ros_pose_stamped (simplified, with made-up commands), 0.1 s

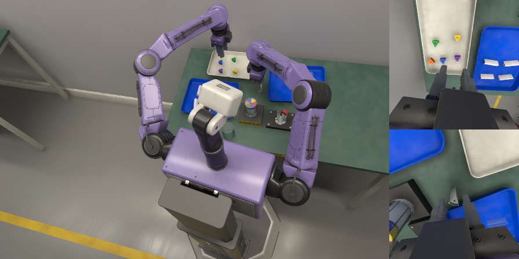R 520 8 72, 0 -1 -100, 100 -2 0, 34. L 591 195 150, 0 0 -100, -100 1 0, 30. Base. Camera -252 -227 1257, 35 31 -88, 37 -91 -17
right_pose: {position: {x: 0.5198, y: 0.0078, z: 0.0718}, orientation: {x: 0.716, y: 0.698, z: -0.005, w: 0.002}}
right_gripper: {position: 0.0344}
left_pose: {position: {x: 0.5912, y: 0.1945, z: 0.1502}, orientation: {x: -0.705, y: 0.709, z: 0.000, w: 0.001}}
left_gripper: {position: 0.0297}
base: {forward: 0.0000, left: 0.0000, turn_left: 0.000}

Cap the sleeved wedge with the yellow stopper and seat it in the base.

right_pose: {position: {x: 0.5229, y: -0.0116, z: 0.1016}, orientation: {x: 0.716, y: 0.698, z: -0.005, w: 0.002}}
left_pose: {position: {x: 0.5918, y: 0.1811, z: 0.1280}, orientation: {x: -0.673, y: 0.739, z: 0.000, w: 0.001}}
